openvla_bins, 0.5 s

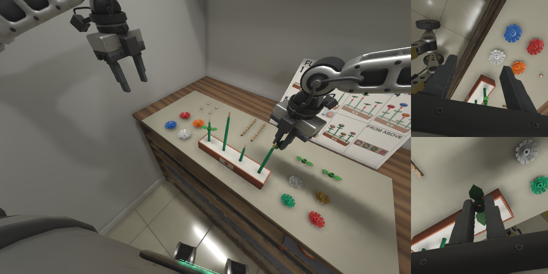R 234 20 428, 0 67 74, 50 64 -58, 15. L -207 -160 401, 0 68 74, 42 -67 61, 58. Base. Camera 468, 0 -68 -74

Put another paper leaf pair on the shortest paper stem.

89 120 117 128 176 182 23 128 128 128 128 128 128 136 128 128 128
